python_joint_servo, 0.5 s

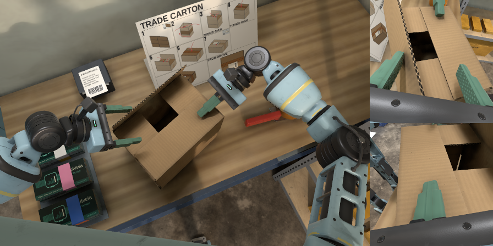R joints 75 46 -68 73 137 -86 -103, 470 -201 223, -31 84 -44, 88 43 20, 0. L joints 82 36 -71 102 102 -51 -31, 466 -2 280, 6 -82 -57, -100 -6 -2, 81. Torso joints 507. Base. Camera 189 -76 967, 33 -9 -94, -27 -96 -1
right.servo_j([1.312, 0.809, -1.190, 1.279, 2.386, -1.504, -1.796])
right.gripper.move(0.000)
left.servo_j([1.434, 0.625, -1.244, 1.782, 1.779, -0.884, -0.549])
left.gripper.move(0.081)
torso.move(0.507)
base.move(0.000, 0.000, 0.000)

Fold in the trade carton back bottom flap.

right.servo_j([1.316, 0.808, -1.194, 1.278, 2.376, -1.501, -1.792])
right.gripper.move(0.001)
left.servo_j([1.344, 0.620, -1.301, 1.818, 1.722, -0.799, -0.547])
left.gripper.move(0.080)
torso.move(0.506)
